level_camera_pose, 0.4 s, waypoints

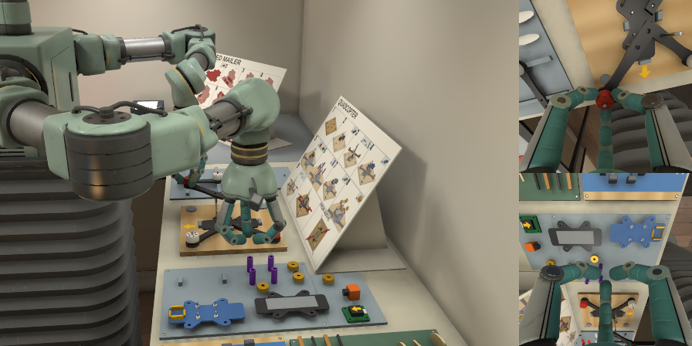R -11 444 806, 0 100 1, -92 0 38, 14, tips 0 -16 133, 13 7 132, -12 7 133. L -160 484 1179, 1 100 0, 38 -1 -92, 21, tips 0 18 146, 17 -10 146, -16 -9 146. Base. Camera 572, 1 37 93, 100 -2 0
R497611451500600501408500538014t500500500i500500500m500500500 L460621545501600500538499408021t500500500i500500500m500500500 B500500500

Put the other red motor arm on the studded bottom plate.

R497611451500600500408500538014 L460623545501600500536500407007t500481490i475513484m523513485
